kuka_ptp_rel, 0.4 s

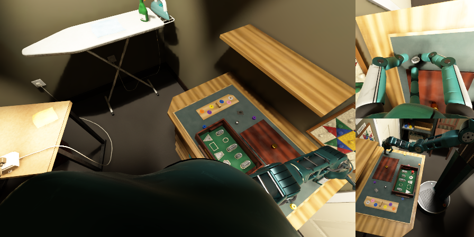R joints 46 47 40 -29 -40 -142, 492 -493 50, 7 -20 -98, -35 91 -22, 34, tips 0 -25 152, 22 13 152, -22 13 152. Torso joints 686. Base. Camera 92 29 765, 47 22 -86, 43 -90 0

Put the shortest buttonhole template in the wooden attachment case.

PTP_REL {A1 0.02, A2 0.10, A3 -0.66, A4 -0.32, A5 0.49, A6 0.41}
GRIP(33.8)
